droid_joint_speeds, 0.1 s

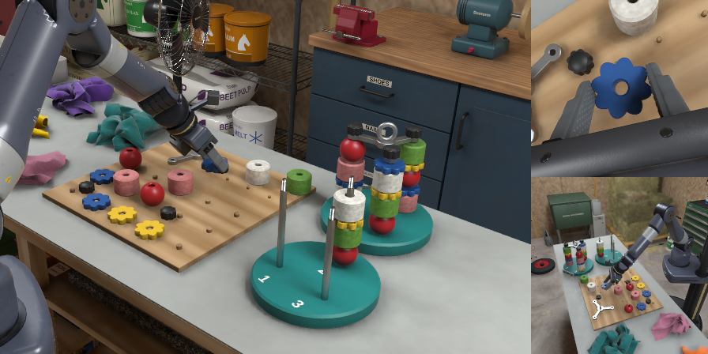R joints -36 49 78 -42 25 62, 604 313 72, 60 8 -80, 14 -99 1, 53. Torso joints 521. Base. Camera 49 -909 719, 43 78 -45, 88 -47 4

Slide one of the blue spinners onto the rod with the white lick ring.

[0.35, -0.39, 0.21, 0.53, -0.04, -0.84, 0.61, 0.000, 0.000, 0.000, 0.00]
